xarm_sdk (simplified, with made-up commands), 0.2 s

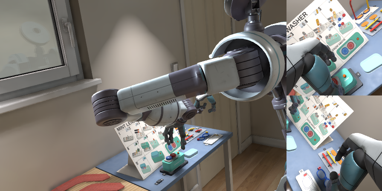R 504 -281 180, 0 0 -100, 86 50 0, 21, tips 24 29 133, 25 86 135, 9 54 92. L 481 61 125, 2 1 -100, -99 17 -2, 76, tips 22 -9 154, 33 -106 155, 9 -104 155. Base. Camera -361 1078 740, 69 -68 -24, -72 -68 -14
right.set_servo_cartesian([504.4, -280.8, 180.1, -179.9, 0.1, 120.3])
right.set_gripper_position(146)
right.move_thumb(24.2, 29.3, 133.0)
right.move_index(25.1, 86.2, 135.3)
right.move_middle(8.6, 54.2, 92.5)
left.set_servo_cartesian([480.6, 61.1, 125.3, -178.8, 1.0, -99.8])
left.set_gripper_position(540)
left.move_thumb(21.6, -9.4, 153.6)
left.move_index(33.1, -106.4, 154.9)
left.move_middle(8.9, -104.3, 154.7)
base.move(0.0, 0.0, 0.0)

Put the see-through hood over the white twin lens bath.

right.set_servo_cartesian([504.5, -280.9, 180.3, -179.9, 0.0, 120.3])
right.set_gripper_position(144)
right.move_thumb(24.3, 28.7, 133.1)
right.move_index(25.0, 86.3, 135.3)
right.move_middle(8.6, 54.2, 92.6)
left.set_servo_cartesian([478.1, 33.0, 109.3, -179.2, 0.7, -99.2])
left.set_gripper_position(497)
left.move_thumb(21.6, -11.4, 153.7)
left.move_index(34.1, -102.4, 154.9)
left.move_middle(8.9, -101.5, 154.9)
base.move(0.1, 0.0, 0.0)
